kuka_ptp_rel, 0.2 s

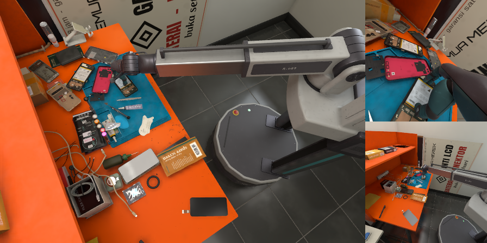R joints -13 79 295 -31 -57 62, 894 128 794, 2 4 -100, 81 -59 -1, 57, tips 15 12 122, 24 81 123, 6 86 123, -8 29 69, -18 31 61. Torso joints 637. Camera 527 648 1670, 2 -41 -91, -96 -25 9

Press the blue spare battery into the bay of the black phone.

PTP_REL {A1 0.00, A2 1.37, A3 -3.2, A4 0.45, A5 -1.18, A6 -0.84}
GRIP(72.2)
SET_thumb({thumb_x -0.2, thumb_y -2.7, thumb_z -0.1})
SET_index({index_x -0.2, index_y 1.9, index_z 0.0})
SET_middle({middle_x -0.4, middle_y 1.5, middle_z 0.2})
SET_ring({ring_x -0.5, ring_y 0.5, ring_z 3.3})
SET_little({little_x -0.1, little_y 0.5, little_z 2.2})
